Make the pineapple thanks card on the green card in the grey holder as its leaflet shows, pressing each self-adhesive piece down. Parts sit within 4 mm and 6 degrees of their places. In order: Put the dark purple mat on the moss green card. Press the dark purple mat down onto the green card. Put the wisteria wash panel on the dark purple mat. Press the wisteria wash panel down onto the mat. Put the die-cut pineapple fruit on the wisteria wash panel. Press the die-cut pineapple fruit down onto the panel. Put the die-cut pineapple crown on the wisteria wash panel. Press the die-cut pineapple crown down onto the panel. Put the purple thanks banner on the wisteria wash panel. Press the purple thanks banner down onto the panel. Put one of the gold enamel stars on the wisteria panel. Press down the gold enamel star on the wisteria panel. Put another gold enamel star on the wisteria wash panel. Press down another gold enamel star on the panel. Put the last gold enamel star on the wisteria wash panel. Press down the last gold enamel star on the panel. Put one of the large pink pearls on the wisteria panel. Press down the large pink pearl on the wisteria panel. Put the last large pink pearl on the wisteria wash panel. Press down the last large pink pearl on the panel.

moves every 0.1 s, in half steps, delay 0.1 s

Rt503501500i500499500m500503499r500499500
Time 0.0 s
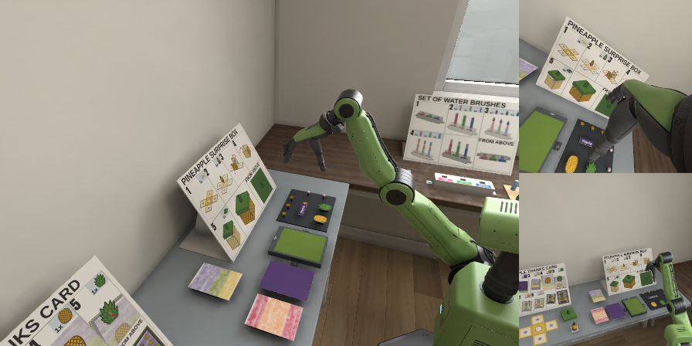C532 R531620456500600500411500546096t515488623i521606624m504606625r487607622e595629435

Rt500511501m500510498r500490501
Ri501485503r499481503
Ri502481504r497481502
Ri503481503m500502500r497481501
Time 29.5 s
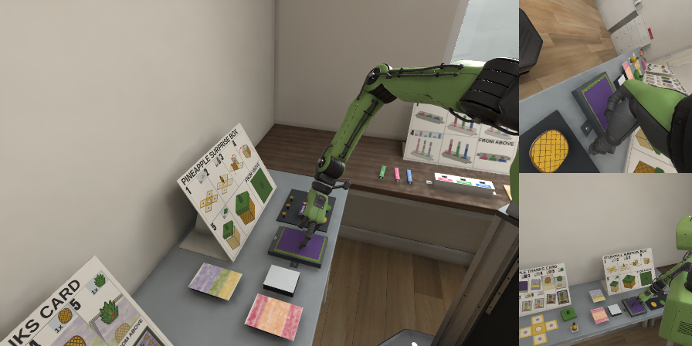C532 R532673438458590510487505401062t515496624i520532583m506614624r491530578e588567478

R500500500504500499500m504502500
hold
hold
R497494501501496496500
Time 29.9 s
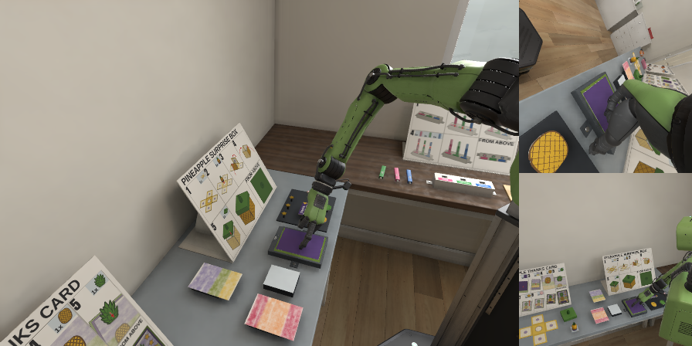C532 R532673438458590510487505401062t515496624i520532583m507615624r491530578e588567478

R491486501497494491500
R471470492494490487500
R451454484493490489500
R432446475496494494500
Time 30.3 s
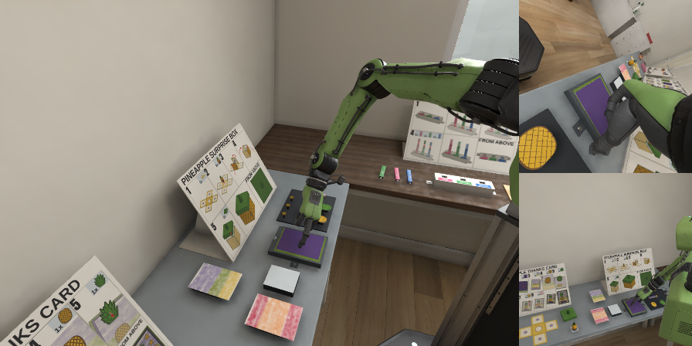C532 R529670437462592505492502400063t515496624i520532583m510616624r491530578e582563476

R423442472498500499500
R422440470
R425438466497502501500
R427436465499502502500
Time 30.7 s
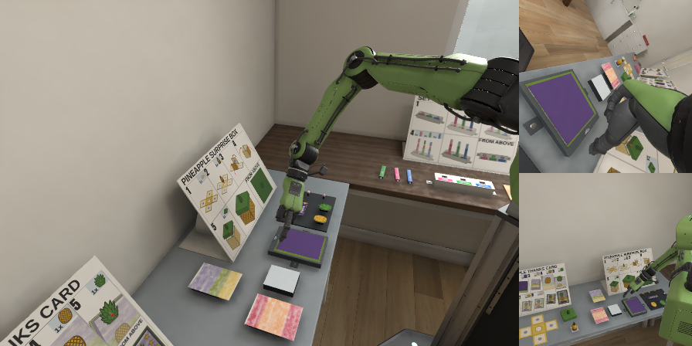C532 R513657431464593503494500400063t515496624i520532583m510616624r491530578e570554472

R427434465501504504500
R431432466
R434430465500504506500
R437428462500504506500
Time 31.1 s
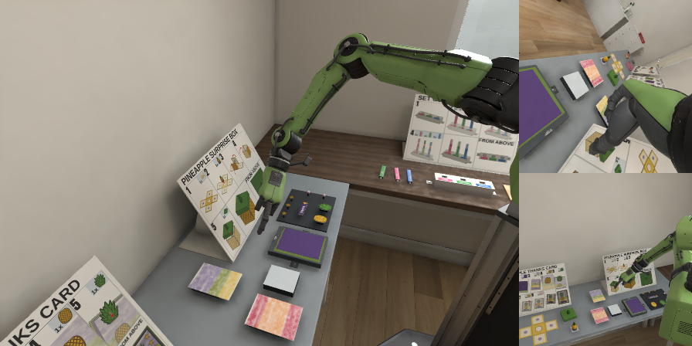C532 R499645425463593503492500400063t515496624i520532583m510616624r491530578e561545466

R439426461502504507500
R442424459502502507500
R446422459502504507500
R451422458
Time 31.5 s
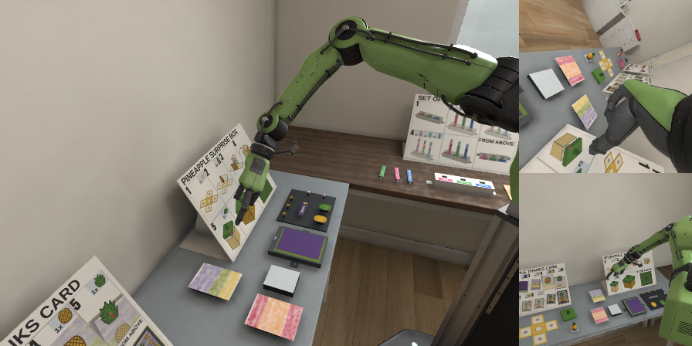C532 R485627416459591506489501401063t515496624i520532583m510616624r491530578e555535459

R453418457501502504500
R458418456501502504500
R462416456501504504500
R465414453501504504500
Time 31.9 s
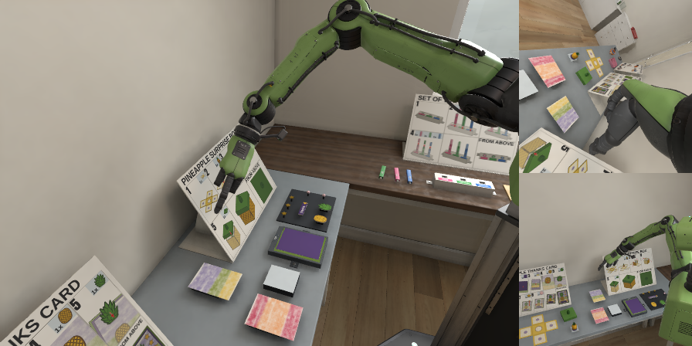C532 R475610407456590507487502401063t515496624i520532583m510616624r491530578e551523451

R469416454501504504500
R476426458501502503500
R484440465501502503500
R489456475
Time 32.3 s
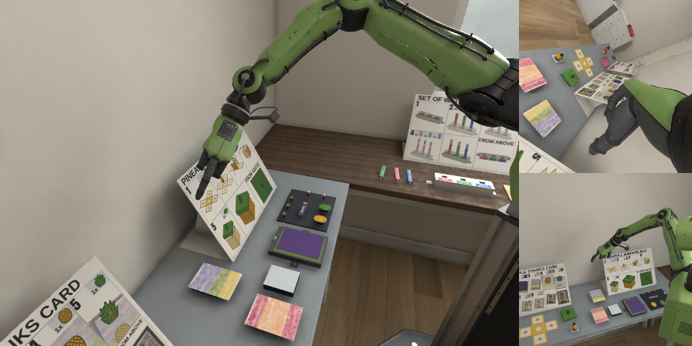C532 R470596399455589509484502401063t515496624i520532583m510616624r491530578e549512442

R494472485
R498486493
hold
hold
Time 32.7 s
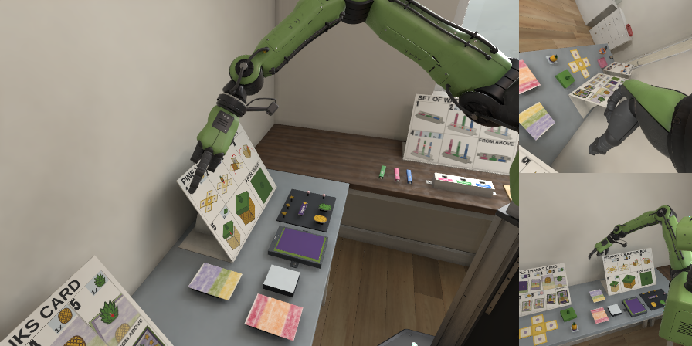C532 R468589396454588510483502401063t515496624i520532583m510616624r491530578e549508438

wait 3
R500504500
R500510500e499510497
R501520498e499520497
R498528499e501528498
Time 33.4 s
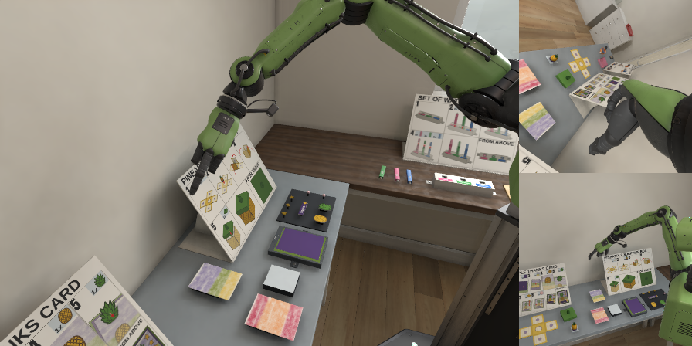C532 R468590396454588510484502401063t515496624i520532583m510616624r491530578e549509438

R498536499e499534497
R500544500e500542500
R501550498e498546499
R500556500e498548499
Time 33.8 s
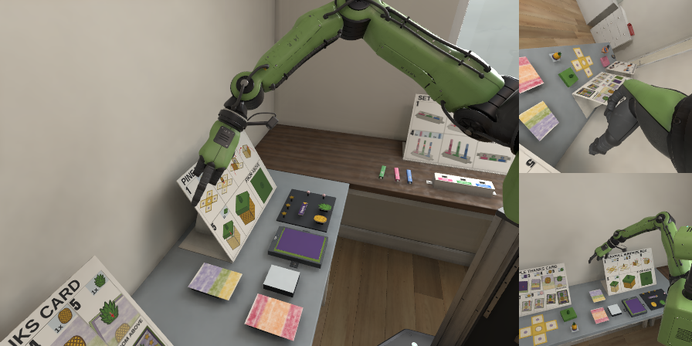C532 R468598396454588510484503401063t515496624i520532583m510616624r491530578e549516438

R498558499500500500500e497550497
R498552499e499548497
R499550497e498546499
R501546498e500546500
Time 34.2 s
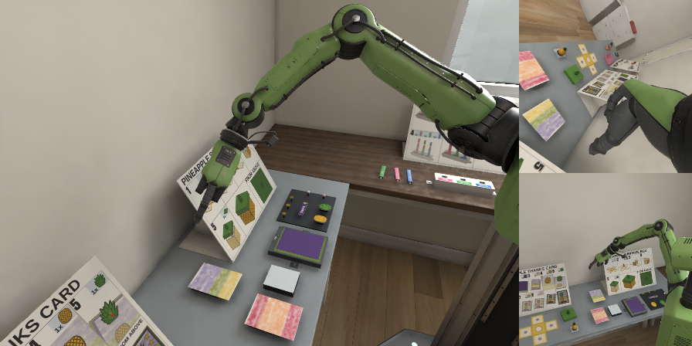C532 R468610396454588511483503402063t515496624i520532583m510616624r491530578e549526438

R501550498e500546500
R498548499e500546500
R498550499e498546499
R499548497e500546500
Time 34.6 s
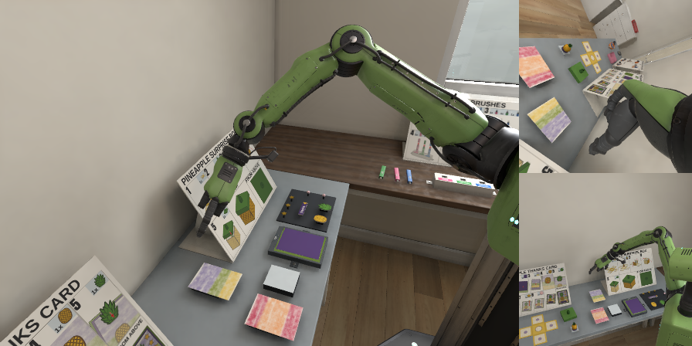C532 R468620396454588511483503402063t515496624i520532583m510616624r491530578e549536438

R499548497e500546500
R498548499e500546500
R498544499e500546500
R498546499e500546500
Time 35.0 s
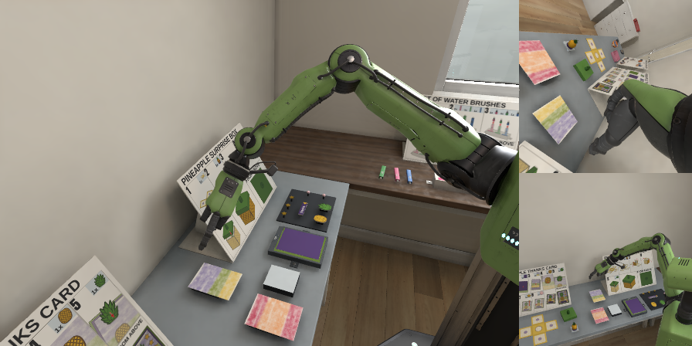C532 R468630396454588511483503402063t515496624i520532583m510616624r491530578e549546438

R499546497e500546500
R499552497e498548499
R499550497e500546500
R498548499e500546500
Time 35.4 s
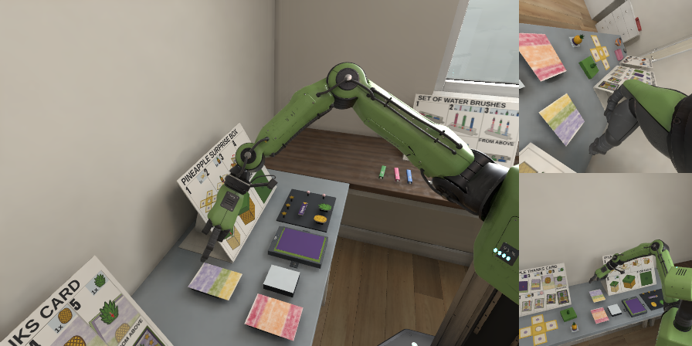C532 R468640396454588511483503402063t515496624i520532583m510616624r491530578e549556438

R498548499e500546500
R498548499e500546500
R501548498e500546500
R499546497e500546500
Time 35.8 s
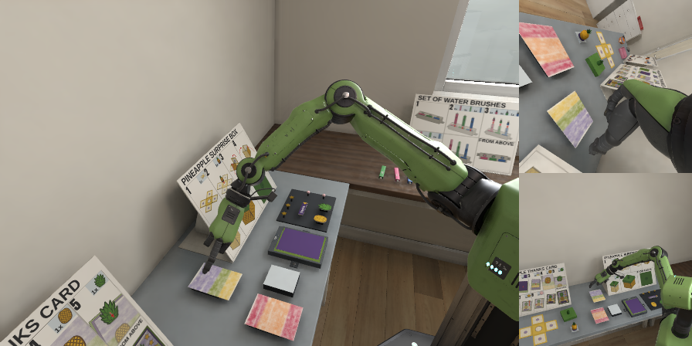C532 R468649396454588511483503402063t515496624i520532583m510616624r491530578e549566438

R498548499e500546500
R498548499e500548500
R500548500e500548500
R498542499e502546501
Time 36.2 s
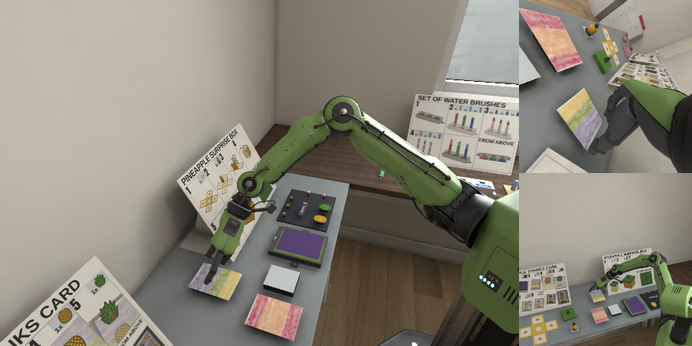C532 R468660396454588511483503402063t515496624i520532583m510616624r491530578e549576438

R498536499e502544501
R499528497e502534501
R501518498e500520500
R500510500
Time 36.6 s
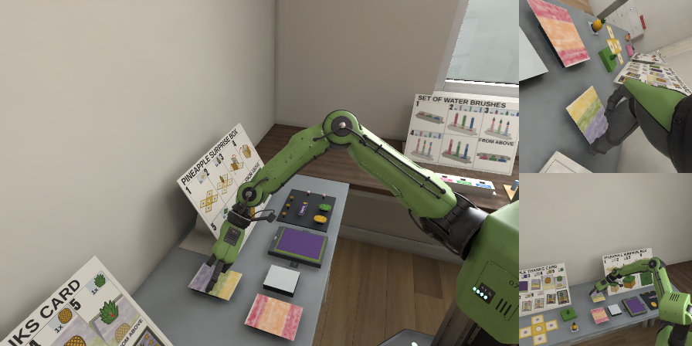C532 R468667395454588510483503401063t515496624i520532583m510616624r491530578e549585438

R502504501
hold
hold
hold
R501508498501502503500
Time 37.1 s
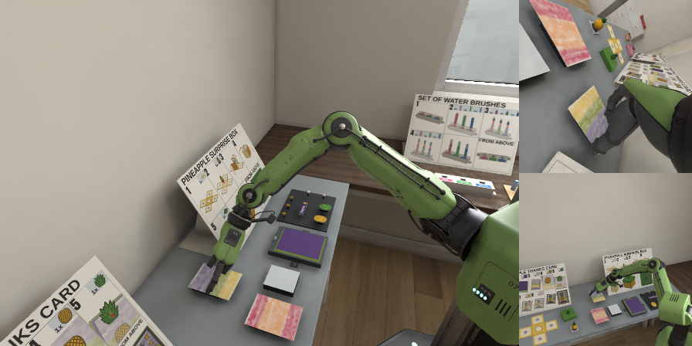C532 R468667395454588510483503401063t515496624i520532583m510616624r491530578e549586438

R501518498501504503500
R503528497503506505500
R502532494506508508500
R502530494505508510500
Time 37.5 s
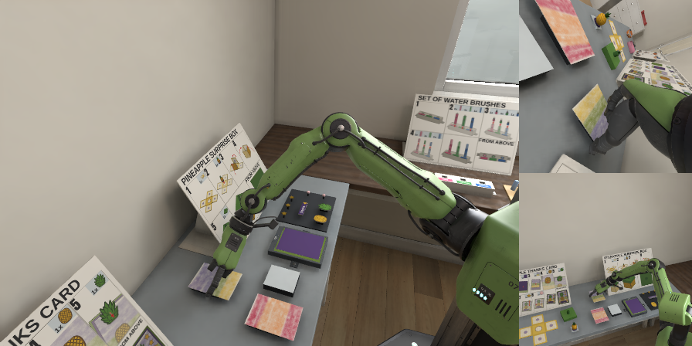C532 R468671395452587513480504402063t515496624i520532583m510616624r491530578e549587438

R501526496505508510500
R503520499504506508500
R503514499503504503500
hold
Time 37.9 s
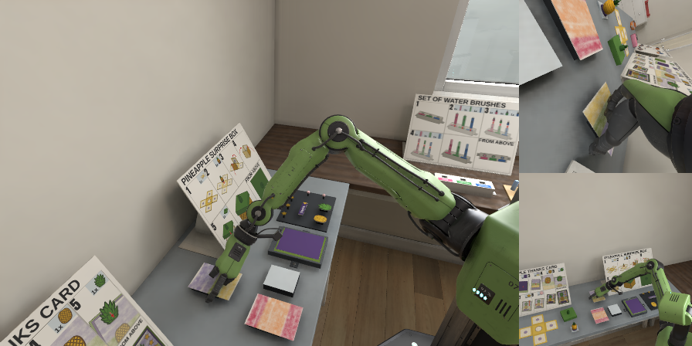C532 R468676395448583518475506403063t515496624i520532583m510616624r491530578e547588437

hold
hold
Rt499510501m496493502
R500500500t499511501
Rt499510500m496493502
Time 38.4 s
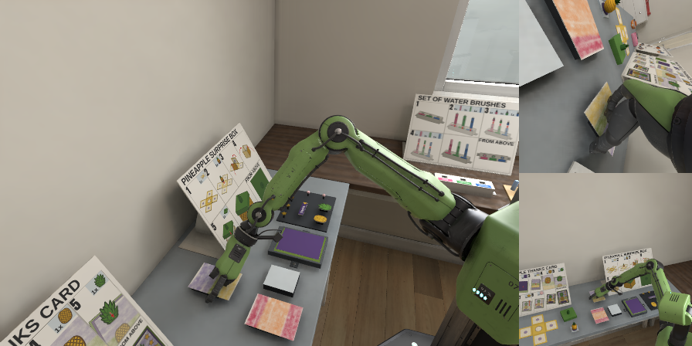C532 R468677395448583519474506404056t515501625i520532583m508613625r491530578e547588436

Rt500507500m497493502
Rt500506499m498494501
Rt500508499
Rt500509499m499497500
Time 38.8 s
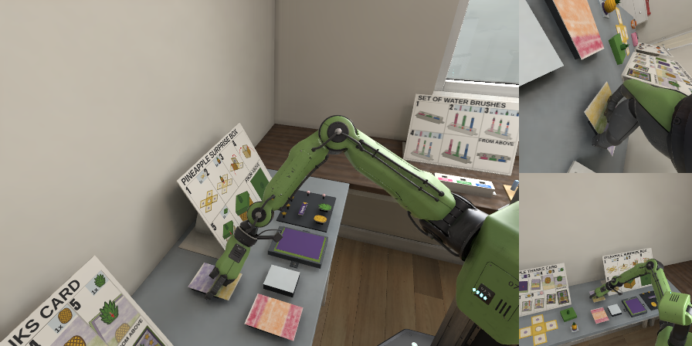C532 R468677395448583519474506404045t515508625i520532583m505606626r491530578e547588436

Rt500512499m498495501
Rt500513499m498494501
Rt500512499
hold
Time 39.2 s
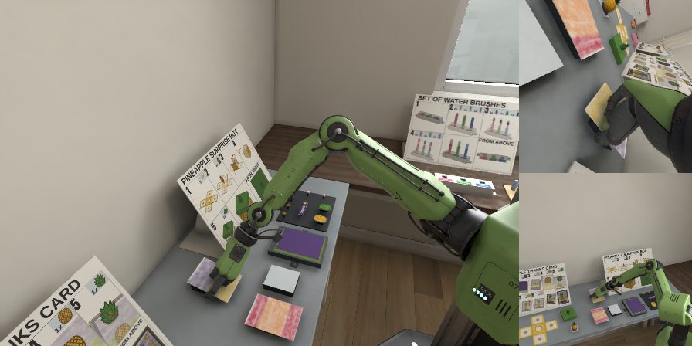C532 R468677395448583519474506404037t515516624i520532583m502605626r491530578e547588436

Rt500506500
hold
R501496498
R501488498e502490501
R500480500e499480502
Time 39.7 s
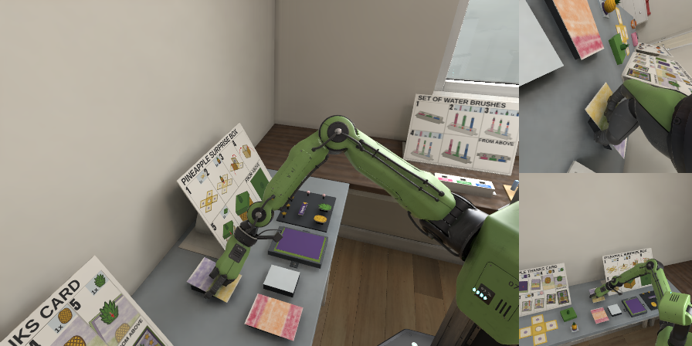C532 R468677395448583519474506404038t515515624i520532583m502605626r491530578e547588436

R500470500e499470502
R502464501e499464502
R502456501e499456502
R502450501e501454503
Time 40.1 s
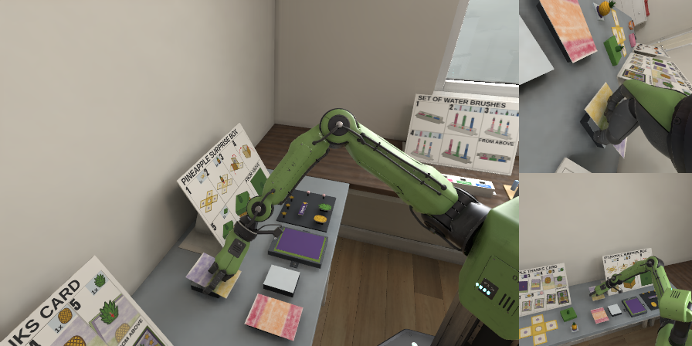C532 R468672395448583519474506404037t516516624i520532583m502605626r491530578e547582436

R500444500e503452503
R500442500e505452504
R502444501e503452503
R502448501e501452503
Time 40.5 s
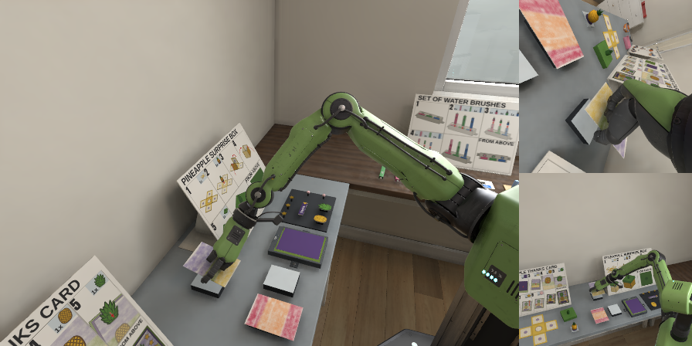C532 R468661395448583519475506403037t516516624i520532583m502605626r491530578e547572437

R502452501e500454500
R502452501e500454500
R502452501e500454500
R502452501e500454500
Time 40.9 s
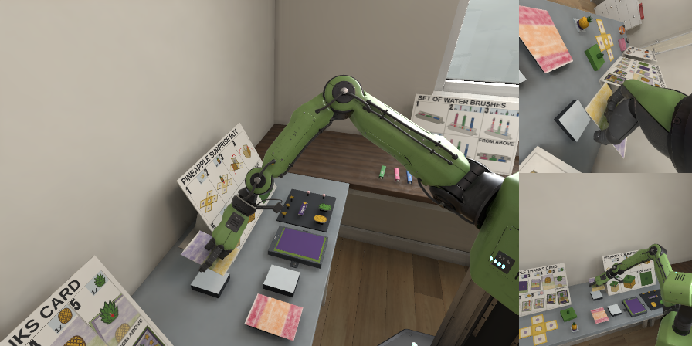C532 R468651395448583518475505403037t516516624i520532583m502605626r491530578e548562437

R502452501e500454500
R502450501e502454501
R502450501e502454501
R502450501e502454501
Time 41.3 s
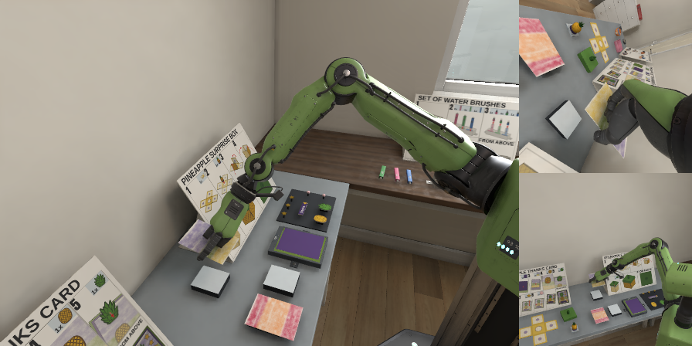C532 R468641395448583518475505403037t516516624i520532583m502605626r491530578e548552437

R502450501e502454501
R502450501e502454501
R502450501e502454501
R502452501e500454500
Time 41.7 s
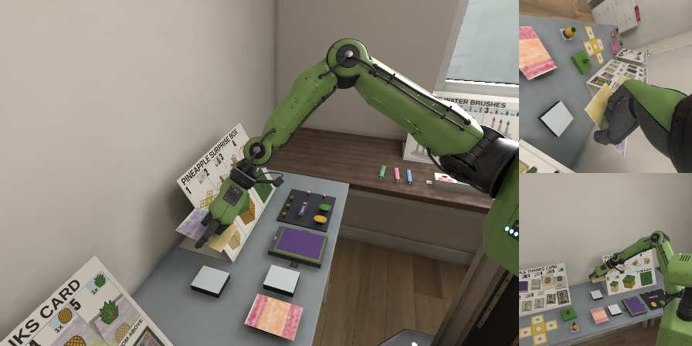C532 R468629395447583518475505403037t516516624i520532583m502605626r491530578e548542437

R502450501e502454501
R502452501e500454500
R502450501e502454501
R502452501e500454500
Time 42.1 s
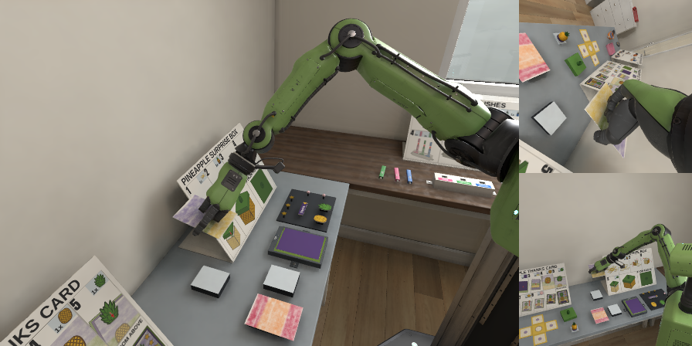C532 R468619395447583518475505403037t516516624i520532583m502605626r491530578e548532437

R503450499e502454501
R503450499e502454501
R502448501e502454501
R502450501e501454503
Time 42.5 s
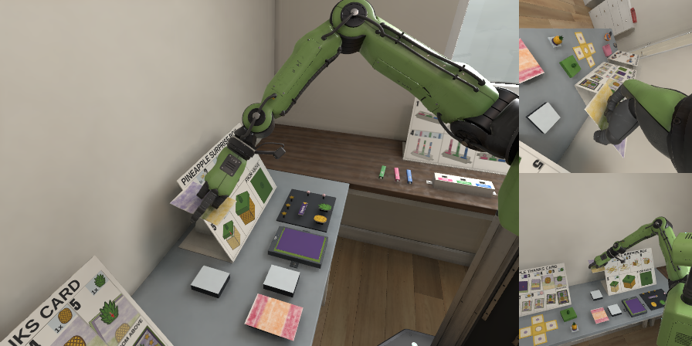C532 R468610394447583518475505403037t516516624i520532583m502605626r491530578e548522437

R502454501e500454500
R502462501e497456497
R502468501e497462497
R500478500e498474499
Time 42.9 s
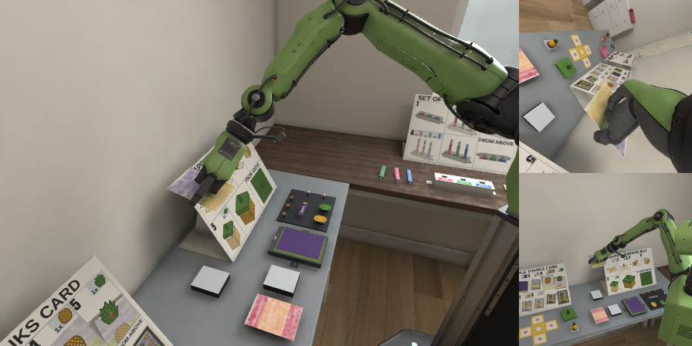C532 R468601395448583519475505403037t516516624i520532583m502605626r491530578e547512437

R500486500e500486500
hold
hold
hold
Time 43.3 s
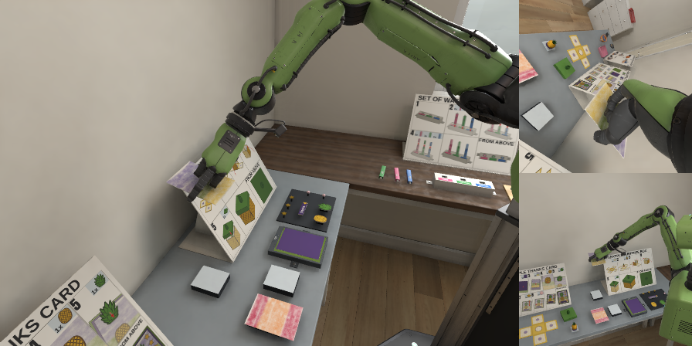C532 R468597395448583519474506404037t516516624i520532583m502605626r491530578e547508436

hold
R511514506499498502500
R521532513
R535552520499496502500
R546566526
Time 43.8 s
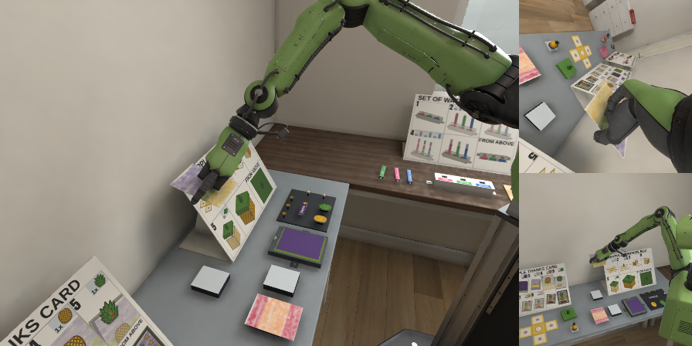C532 R470599395447583519475506403037t516516624i520532583m502605626r491530578e548510439

R558578528500496500500
R564582528500496500500
R567584527503496499500
R567582527
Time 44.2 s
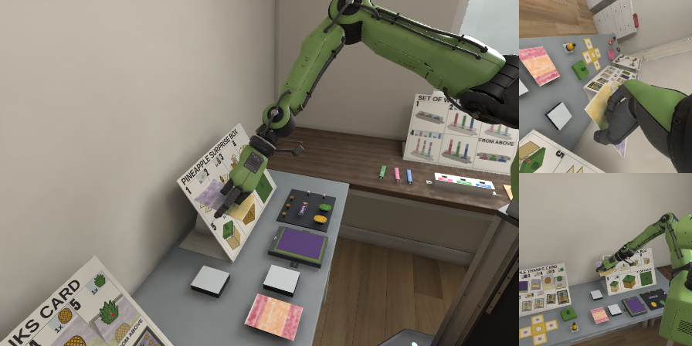C532 R482615402446582517478506403037t516516624i520532583m502605626r491530578e551522451

R566580529505500497500
R568578531506500496500
R569576534508500494500
R570576538509500492500
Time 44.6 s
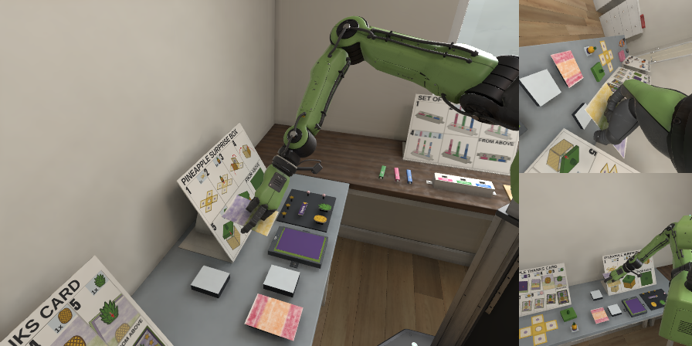C532 R496632408447583519479509403037t516516624i520532583m502605626r491530578e556536461

R569574540511498493500
R570572544511498493500
R570570544511496493500
R571568547509494492500
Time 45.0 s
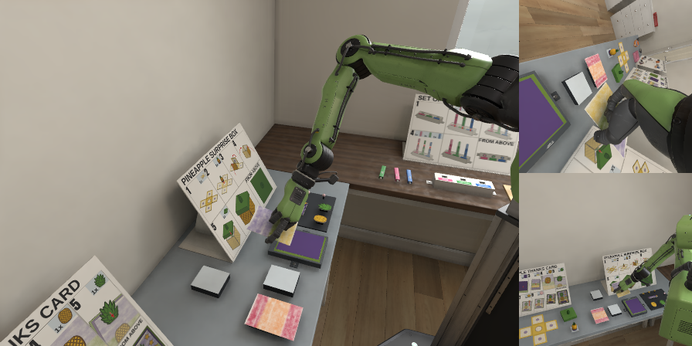C532 R510648416451583524480517403037t516516624i520532583m502605626r491530578e564547468

R570568549505492491500
R566566549500490494500
R552558539490490499500
R537544527484490505500
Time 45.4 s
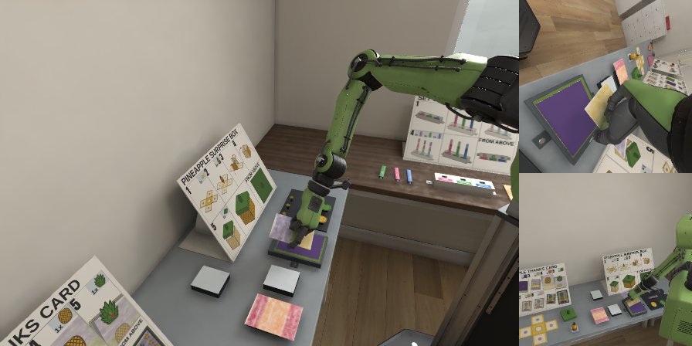C532 R525662426453585525487521403037t516516624i520532583m502605626r491530578e576558474

R520528515484494505500
R508516507488498504500
hold
R499502497497500501500
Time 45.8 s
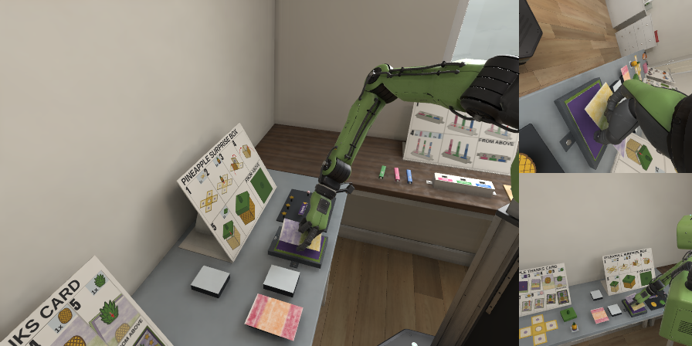C532 R530668430450585514491511401037t516516624i520532583m502605626r491530578e589568477

hold
R500500500
R500500500500502500500
R503508499499512504500
